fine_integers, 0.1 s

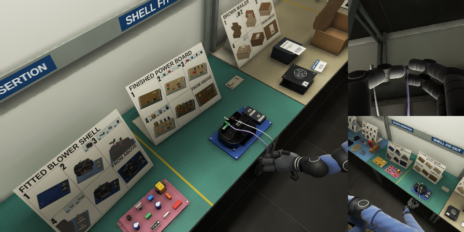R 445 -622 714, 70 -28 -66, 50 85 16, 2, tips 0 -14 159, 15 14 161, -15 9 159. Base. Camera 481 75 1804, 32 -54 -78, -90 -43 -7
44510,-62155,71438,6799,21887,-864,237,0,-1374,15878,1517,1370,16085,-1517,857,15870,0,0,0

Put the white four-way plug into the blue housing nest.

44516,-62130,71411,6798,21888,-866,16,0,-993,15651,1517,916,15896,-1517,789,15903,-2,-2,-3
